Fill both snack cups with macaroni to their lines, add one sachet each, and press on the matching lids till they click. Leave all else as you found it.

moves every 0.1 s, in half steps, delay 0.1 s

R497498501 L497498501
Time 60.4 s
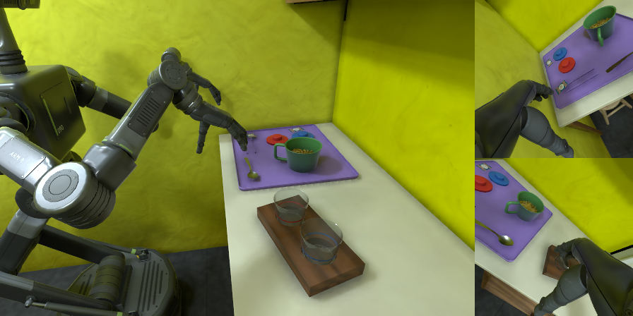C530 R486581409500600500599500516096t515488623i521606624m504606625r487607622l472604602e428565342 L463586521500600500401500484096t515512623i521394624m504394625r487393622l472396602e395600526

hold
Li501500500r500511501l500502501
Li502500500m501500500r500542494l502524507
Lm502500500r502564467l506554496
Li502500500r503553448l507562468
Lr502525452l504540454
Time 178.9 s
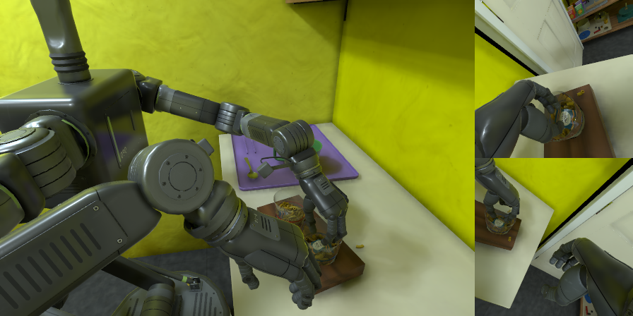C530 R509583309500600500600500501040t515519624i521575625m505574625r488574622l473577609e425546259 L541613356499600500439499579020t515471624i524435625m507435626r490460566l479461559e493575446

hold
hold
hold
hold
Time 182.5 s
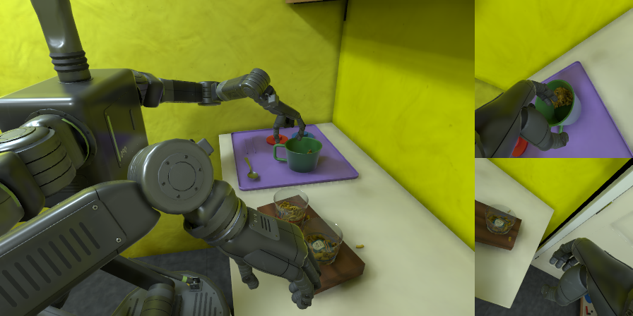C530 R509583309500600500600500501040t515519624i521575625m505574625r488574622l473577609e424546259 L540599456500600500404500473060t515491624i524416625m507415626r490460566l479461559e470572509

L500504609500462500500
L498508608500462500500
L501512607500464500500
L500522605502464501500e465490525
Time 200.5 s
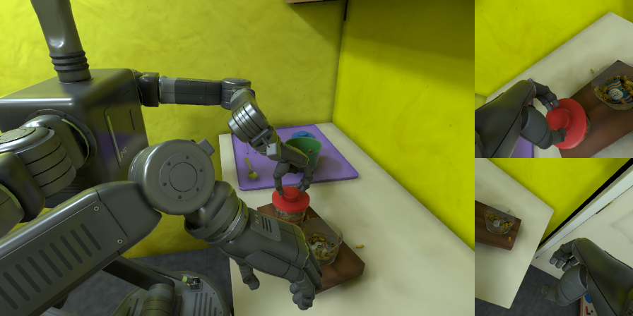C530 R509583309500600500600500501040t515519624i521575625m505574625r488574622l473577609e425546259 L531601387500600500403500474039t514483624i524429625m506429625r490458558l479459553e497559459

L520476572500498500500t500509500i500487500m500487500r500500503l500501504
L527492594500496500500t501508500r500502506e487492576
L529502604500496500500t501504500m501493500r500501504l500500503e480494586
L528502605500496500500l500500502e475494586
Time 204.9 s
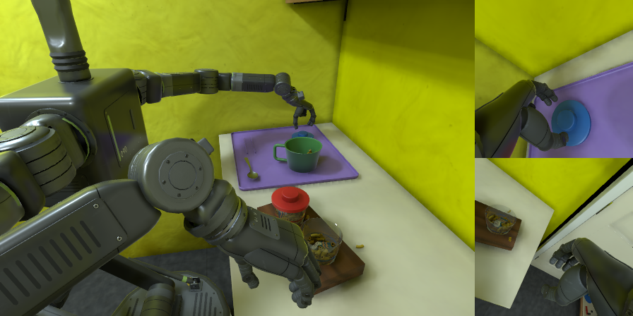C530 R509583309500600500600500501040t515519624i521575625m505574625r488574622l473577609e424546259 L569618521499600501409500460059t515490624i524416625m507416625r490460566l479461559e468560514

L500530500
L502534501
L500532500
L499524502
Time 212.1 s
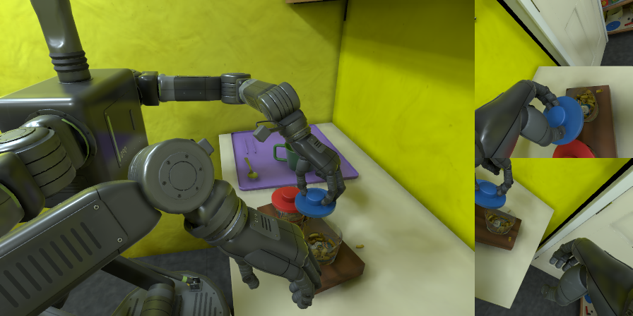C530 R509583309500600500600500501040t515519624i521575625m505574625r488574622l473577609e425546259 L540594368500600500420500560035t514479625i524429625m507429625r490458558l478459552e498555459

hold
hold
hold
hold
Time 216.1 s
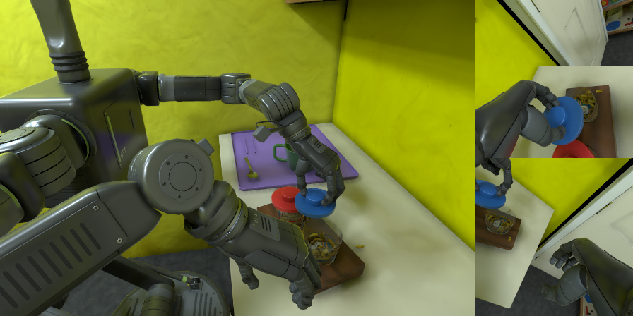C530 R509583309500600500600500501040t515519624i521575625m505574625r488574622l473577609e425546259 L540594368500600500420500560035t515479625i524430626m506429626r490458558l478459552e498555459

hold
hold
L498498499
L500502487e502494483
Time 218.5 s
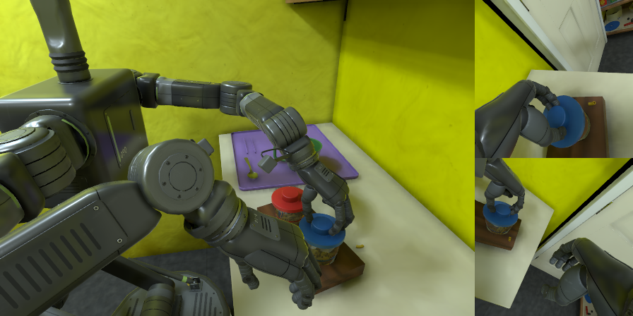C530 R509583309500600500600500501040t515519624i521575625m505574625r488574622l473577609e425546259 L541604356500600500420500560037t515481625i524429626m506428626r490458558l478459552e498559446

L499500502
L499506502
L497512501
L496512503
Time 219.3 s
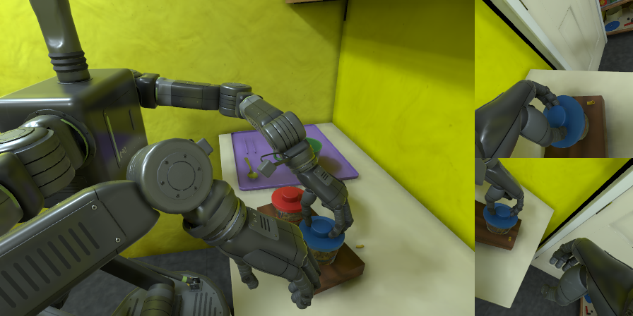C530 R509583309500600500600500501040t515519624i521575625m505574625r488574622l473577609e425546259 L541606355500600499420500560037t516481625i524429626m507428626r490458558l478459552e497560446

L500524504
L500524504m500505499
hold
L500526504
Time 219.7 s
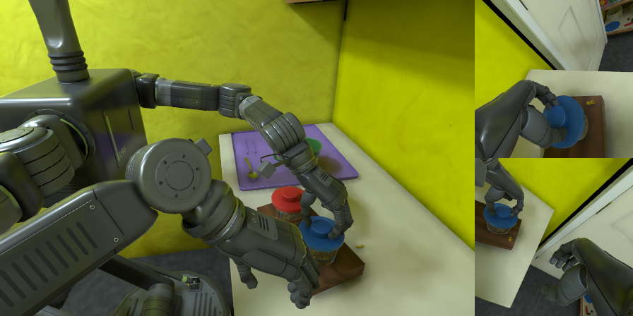C530 R509583309500600500600500501040t515519624i521575625m505574625r488574622l473577609e425546259 L541606355500600499420501560038t516482624i524429625m507429625r490458558l478459552e497561446

hold
hold
hold
L500510504t500491499i500503499m500504499
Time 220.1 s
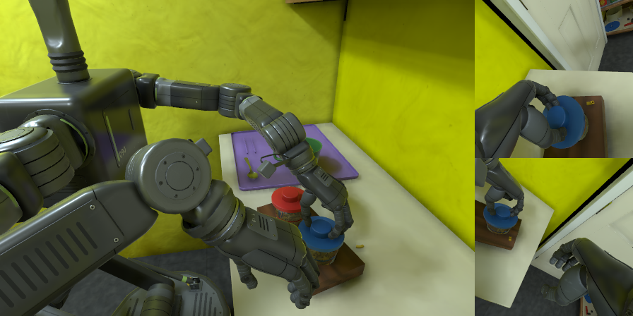C530 R509583309500600500600500501040t515519624i521575625m505574625r488574622l473577609e425546259 L541606355500600499420501560038t516482624i524429625m507429625r490458558l478459552e497561446

L500494504t500496500i500501500m500501500
L500476504t500501500i499500500m500499500
L498460508t500501500i500499500
L493446523t500502500i500498500m500498500
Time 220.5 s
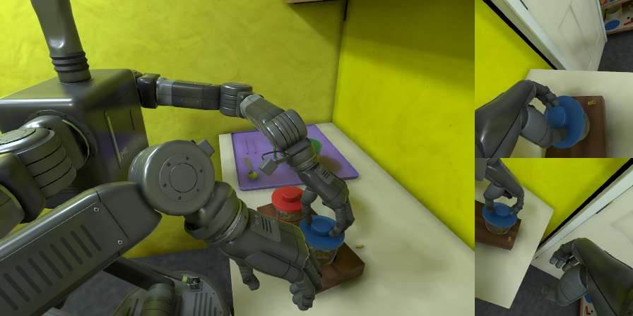C530 R509583309499600500600501501040t515519624i521575625m505574625r488574622l473577609e425546259 L542604356499600500420499560039t516482624i523429625m507428625r490458558l478459552e497560446

L489446546t500505500i500493500m500494500r500501502l500501501
L483454574t499508500i500490500m500490500r500502503l501502503e503478571
L482466596t499505500r500503504l501502503e498482590
L480470608i500495500r500502504l501501505
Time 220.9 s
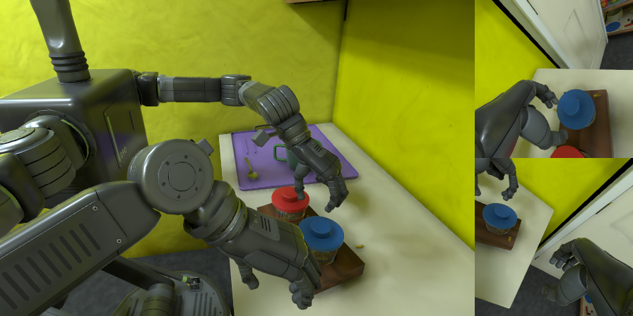C530 R509583309500600500600500501040t515519624i521575625m505574625r488574622l473577609e425546259 L539593370500600500420500560054t515489624i524420625m507419625r490460560l479461555e498554461

L478470607r500500502l500500504
L479470606r500500502
L479472606r500500502l500500502
L478472603e466486588
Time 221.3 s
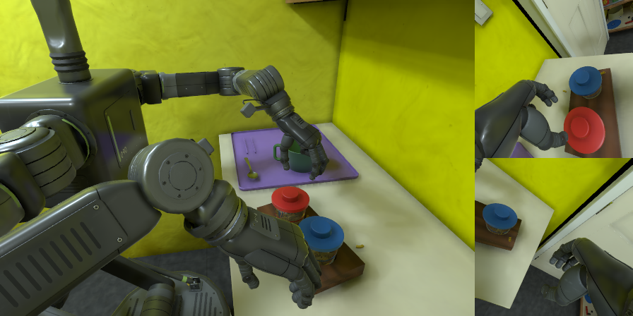C530 R509583309500600500600500501040t515519624i521575625m505574625r488574622l473577609e425546259 L535588389500600500420501560056t515489624i523418625m507418625r490461563l478461558e494553477

L479474597r500500502e463484584
L484476577r500499501
L490486553r500499501
L496490527r500499501
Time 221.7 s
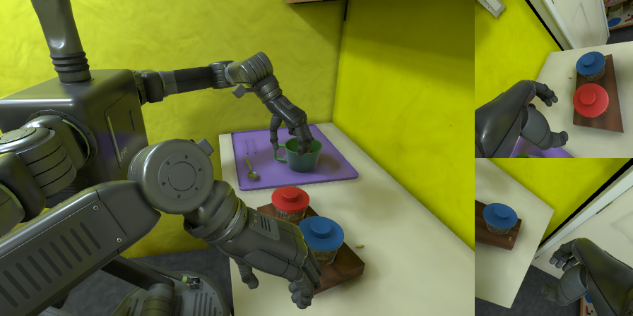C530 R509583309500600500600500501040t515519624i521575625m505574625r488574622l473577609e424546259 L531583408500600500420500560056t515489624i523418625m507418625r490460565l479461559e486551496

hold
hold
hold
hold
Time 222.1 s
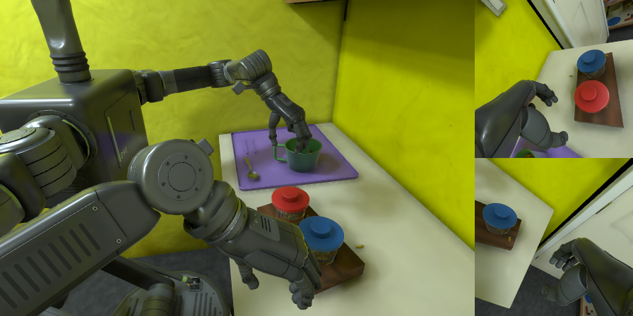C530 R509583309500600500600500501040t515519624i521575625m505574625r488574622l473577609e424546259 L531583409500600500420500560056t515489624i523418625m507418625r490460566l479461559e485551497

hold
L498500504
hold
L499500502
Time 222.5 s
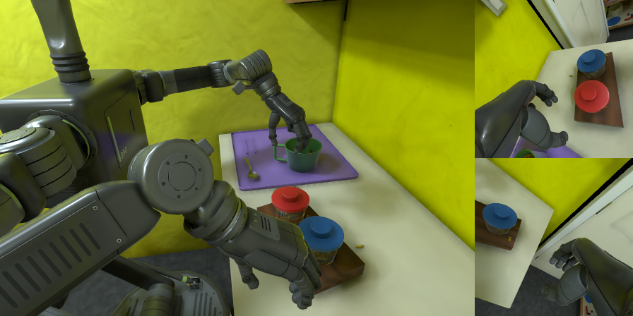C530 R509583309500600500600500501040t515519624i521575625m505574625r488574622l473577609e424546259 L531583409500600500420500560056t515489624i523418625m507418625r490460566l479461559e485551497

hold
hold
hold
hold
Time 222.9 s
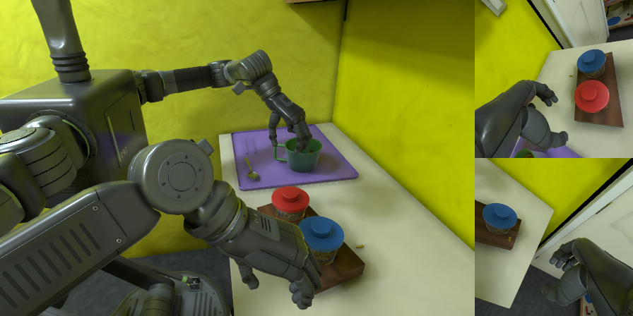C530 R509583309500600500600500501040t515519624i521575625m505574625r488574622l473577609e424546259 L531583409500600500420500560056t515489624i523418625m507418625r490460566l479461559e485551497

hold
hold
hold
hold
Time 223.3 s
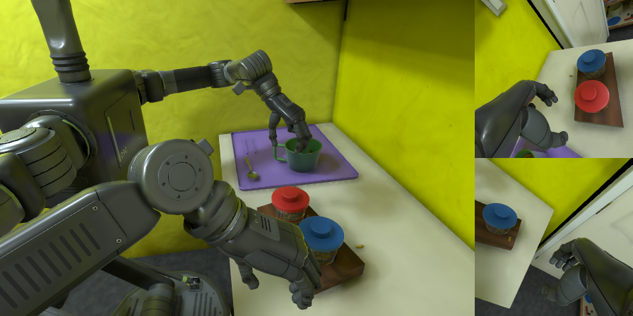C530 R509583309500600500600500501040t515519624i521575625m505574625r488574622l473577609e424546259 L531583409500600500420500560056t515489624i523418625m507418625r490460566l479461559e485551497

hold
hold
hold
hold
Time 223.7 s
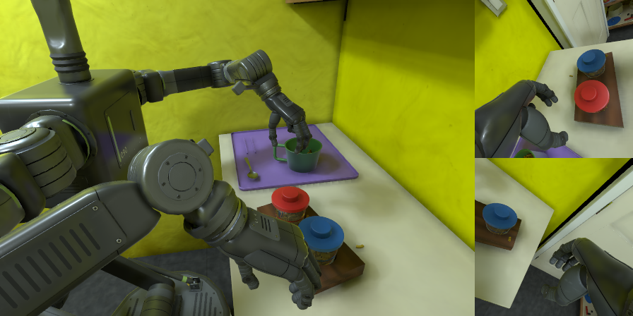C530 R509583309500600500600500501040t515519624i521575625m505574625r488574622l473577609e424546259 L531583409500600500420500560056t515489624i523418625m507418625r490460566l479461559e485551497

hold
hold
hold
hold
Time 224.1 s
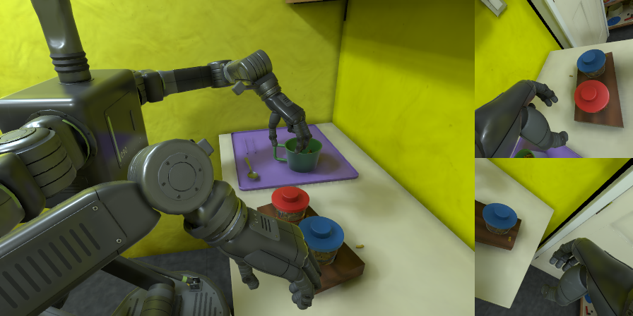C530 R509583309500600500600500501040t515519624i521575625m505574625r488574622l473577609e424546259 L531583409500600500420500560056t515489624i523418625m507418625r490460566l479461559e485551497

hold
hold
hold
hold
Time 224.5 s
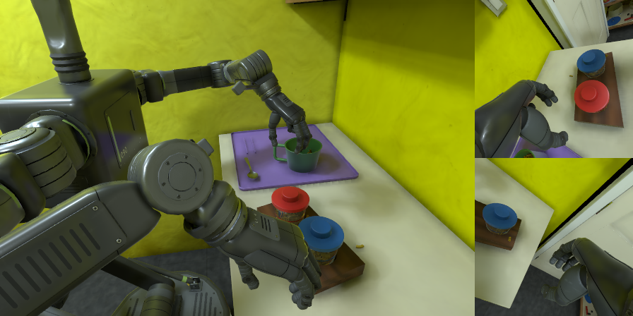C530 R509583309500600500600500501040t515519624i521575625m505574625r488574622l473577609e424546259 L531583409500600500420500560056t515489624i523418625m507418625r490460566l479461559e485551497

hold
hold
hold
hold
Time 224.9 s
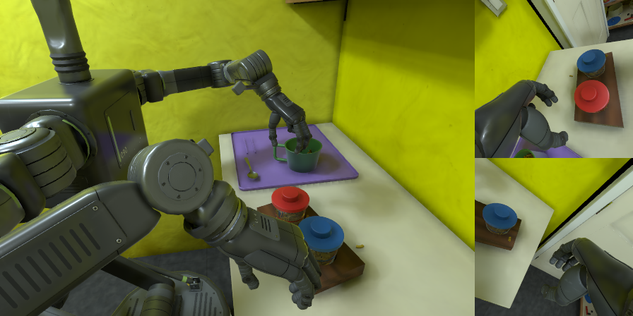C530 R509583309500600500600500501040t515519624i521575625m505574625r488574622l473577609e424546259 L531583409500600500420500560056t515489624i523418625m507418625r490460566l479461559e485551497

hold
hold
hold
hold
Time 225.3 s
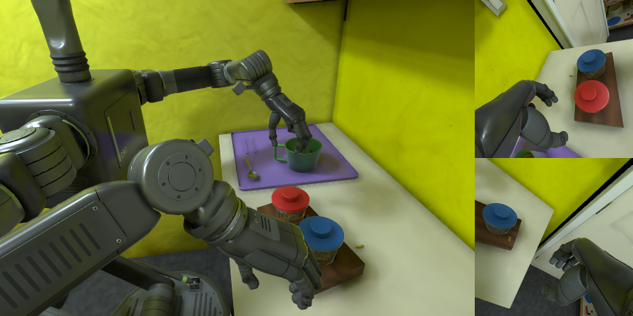C530 R509583309500600500600500501040t515519624i521575625m505574625r488574622l473577609e424546259 L531583409500600500420500560056t515489624i523418625m507418625r490460566l479461559e485551497

hold
hold
hold
hold
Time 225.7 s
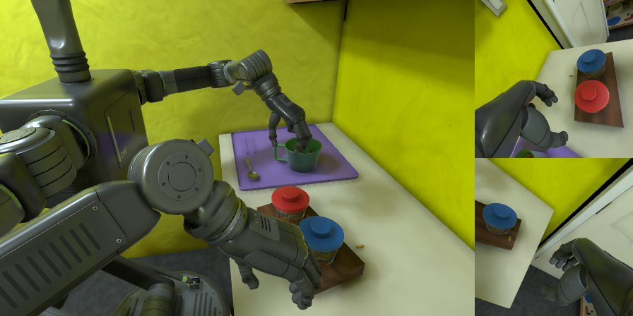C530 R509583309500600500600500501040t515519624i521575625m505574625r488574622l473577609e424546259 L531583409500600500420500560056t515489624i523418625m507418625r490460566l479461559e485551497

hold
hold
hold
hold
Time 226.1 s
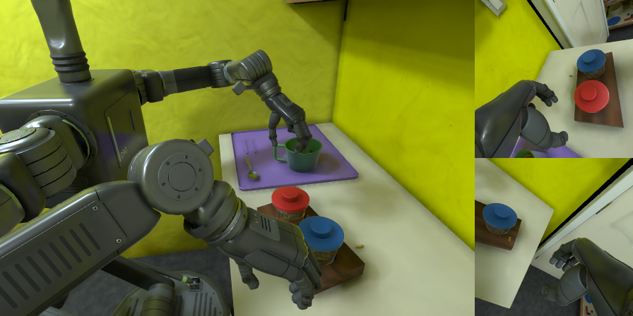C530 R509583309500600500600500501040t515519624i521575625m505574625r488574622l473577609e424546259 L531583409500600500420500560056t515489624i523418625m507418625r490460566l479461559e485551497

hold
hold
hold
hold
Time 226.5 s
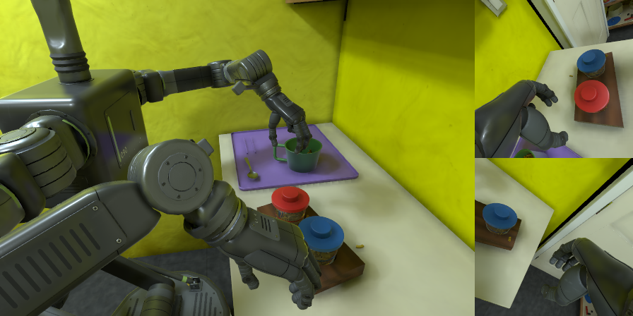C530 R509583309500600500600500501040t515519624i521575625m505574625r488574622l473577609e424546259 L531583409500600500420500560056t515489624i523418625m507418625r490460566l479461559e485551497

hold
hold
hold
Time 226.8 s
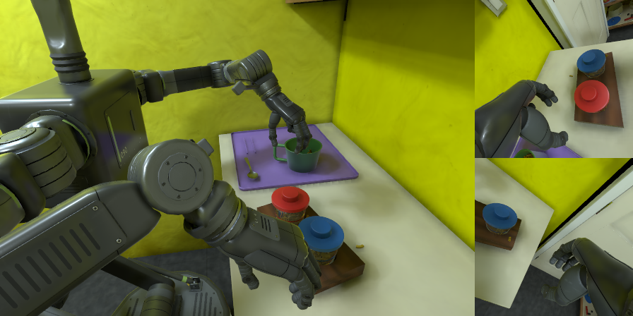C530 R509583309500600500600500501040t515519624i521575625m505574625r488574622l473577609e424546259 L531583409500600500420500560056t515489624i523418625m507418625r490460566l479461559e485551497

hold
hold
hold
hold
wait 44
done
